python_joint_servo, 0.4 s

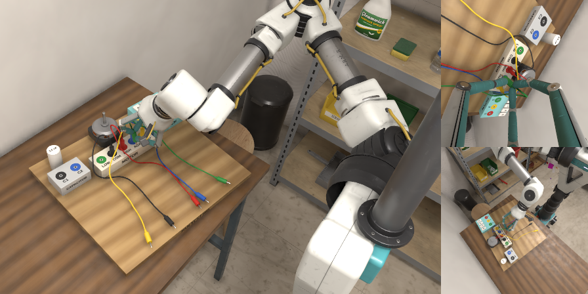R joints 115 34 -113 130 63 -80 109, 600 -75 991, 55 -10 -83, 82 -13 56, 11, tips 0 -23 200, 7 -1 196, -7 -1 196. Torso joints 317. Camera 64 488 1807, 30 -60 -74, -81 -57 13
arm.servo_j([2.002, 0.596, -1.980, 2.269, 1.091, -1.397, 1.902])
arm.gripper.move(0.011)
arm.move_thumb(0.000, -0.023, 0.200)
arm.move_index(0.007, -0.001, 0.196)
arm.move_middle(-0.007, -0.001, 0.196)
torso.move(0.317)

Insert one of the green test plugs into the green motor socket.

arm.servo_j([1.861, 0.405, -2.086, 2.107, 0.737, -1.416, 2.068])
arm.gripper.move(0.016)
arm.move_thumb(0.000, -0.022, 0.200)
arm.move_index(-0.010, -0.002, 0.190)
arm.move_middle(0.010, -0.002, 0.190)
torso.move(0.320)
